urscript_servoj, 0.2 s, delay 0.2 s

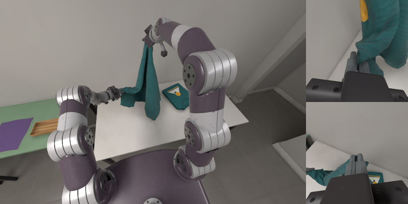R joints -3 14 5 78 16 24 -46, 650 -136 1589, 84 15 -51, 39 -83 40, 4. L joints 4 49 22 77 -73 -51 2, 650 67 1242, 59 -70 -40, -79 -37 -50, 7. Torso joints 991. Base. Camera 18 -17 1860, 60 -14 -79, -23 -97 0
servoj([-0.0469, 0.2498, 0.0931, 1.3608, 0.2829, 0.4223, -0.8084]) # right
rq_move(245) # right
servoj([0.0757, 0.8478, 0.3766, 1.3352, -1.2803, -0.8911, 0.0374]) # left
rq_move(237) # left
set_torso([0.991])
set_base([0.000, 0.000, 0.0000])

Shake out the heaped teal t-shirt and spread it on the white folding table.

servoj([-0.0529, 0.3043, 0.1240, 1.3651, 0.0622, 0.2394, -0.6659]) # right
rq_move(247) # right
servoj([0.0447, 0.7652, 0.3757, 1.3295, -1.1612, -0.7462, -0.0869]) # left
rq_move(243) # left
set_base([0.000, 0.000, -0.0001])
